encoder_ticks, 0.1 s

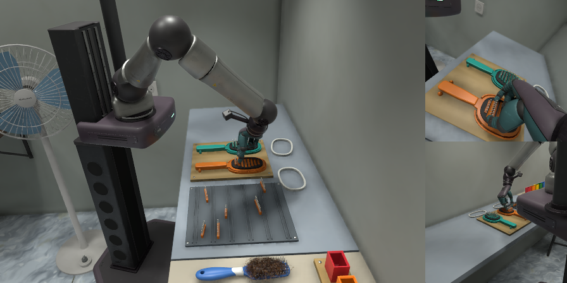R joints 37 58 45 101 -14 55 -91, 412 43 49, -22 -17 -96, -27 96 -11, 21, tips 15 22 125, 15 72 126, 7 43 73, -10 40 64, -21 39 58. Torso joints 687. Base. Camera 604 -876 647, -26 83 -49, 96 27 -6
2467,2710,2558,3197,1893,2676,1010,21,15,22,125,15,72,126,7,43,73,-10,40,64,-21,39,58,687,0,0,2048

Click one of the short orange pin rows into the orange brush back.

2462,2715,2557,3192,1892,2675,1012,18,15,24,125,15,71,125,7,43,73,-10,40,64,-21,39,58,687,0,0,2048
